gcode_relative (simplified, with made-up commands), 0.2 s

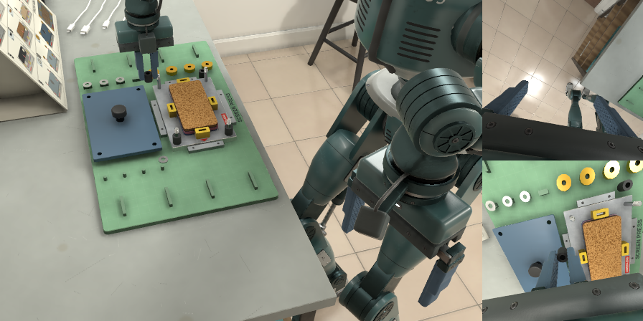R 412 -381 103, 1 0 -100, -95 32 0, 17. L 489 343 319, 0 0 -100, 0 -100 0, 110. Base. Camera 864 553 842, -44 -57 -70, -81 58 3

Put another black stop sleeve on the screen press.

T1 G91 G1 X-26.4 Y-20.4 Z-6.7 A0.0 B0.0 C0.0 S0.0
